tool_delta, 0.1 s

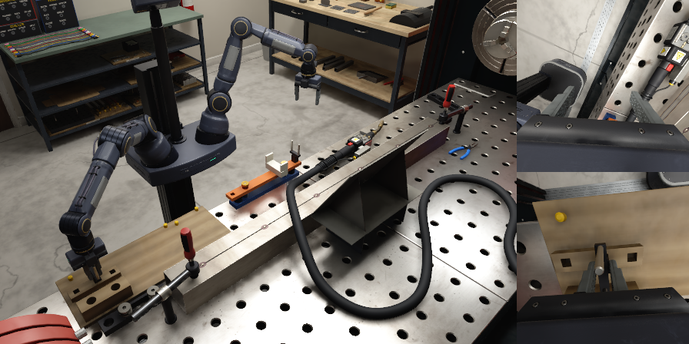R -565 1070 914, 0 100 0, 77 0 64, 22. L 207 888 1781, 0 100 0, 87 0 -50, 92. Base. Camera 1988, -1 59 81, 100 2 0

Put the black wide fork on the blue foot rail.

R500500488500500500478 L500500500500500500500 B500500500
